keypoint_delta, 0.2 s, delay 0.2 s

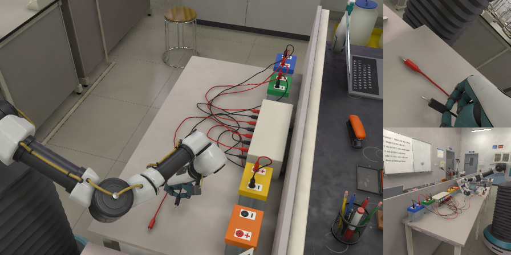R -39 989 749, 3 100 1, -96 3 28, 0, tips 17 36 106, 19 54 107, 6 45 63, -10 42 56, -22 41 51. Base. Camera 1019, 0 67 74, 100 0 0

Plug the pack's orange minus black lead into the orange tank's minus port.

R525457525545490503547496509t501504498i501496498m500500500r500500500l500500500 B500500500
